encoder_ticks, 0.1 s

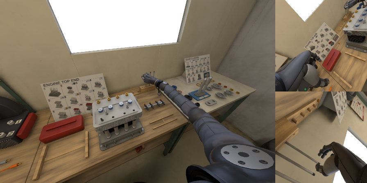R joints 45 40 -33 57 -38 17 -2, 792 -413 202, 94 -34 0, 34 94 0, 26, tips 15 26 124, 24 68 125, 7 67 125, -10 40 66, -21 39 60. L joints 99 83 -74 110 98 -77 4, 469 371 351, -1 0 -100, -91 42 1, 43, tips 15 -7 125, 15 -87 126, 6 -43 74, -10 -40 66, -21 -39 60. Torso joints 683. Base. Head -23 39. Camera 129 -34 626, 72 -31 -63, -39 -92 0
2555,2506,1676,2702,1611,2244,2030,26,15,26,124,24,68,125,7,67,125,-10,40,66,-21,39,60,3180,2993,1211,3301,3162,1169,2099,43,15,-7,125,15,-87,126,6,-43,74,-10,-40,66,-21,-39,60,683,0,0,2048,1785,2490

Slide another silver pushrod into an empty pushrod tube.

2597,2473,1684,2617,1606,2289,2004,26,15,26,124,24,68,125,7,67,125,-10,40,66,-21,39,60,3180,2993,1211,3301,3162,1169,2098,42,15,-7,125,15,-87,126,6,-43,74,-10,-39,65,-21,-39,60,683,0,0,2048,1787,2491
